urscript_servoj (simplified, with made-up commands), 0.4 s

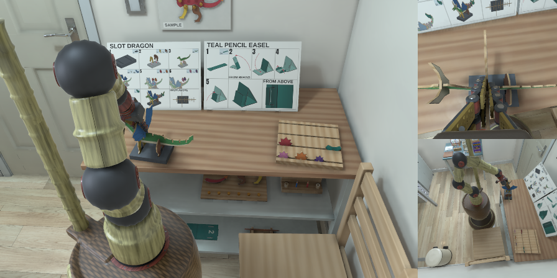R joints -48 -30 43 121 -34 23 55, 359 281 873, 46 19 -87, 39 -92 0, 3. Torso joints 37. Base. Camera -315 -550 1691, 60 47 -65, 59 -81 -4
servoj([-0.8458, -0.5272, 0.7476, 2.1135, -0.5948, 0.3985, 0.9541])
rq_move(250)
set_torso([0.037])
set_base([0.000, 0.000, 0.0000])

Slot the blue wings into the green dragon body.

servoj([-0.8464, -0.5296, 0.7872, 2.1030, -0.6335, 0.3765, 0.9966])
rq_move(255)
set_base([0.000, 0.000, -0.0002])
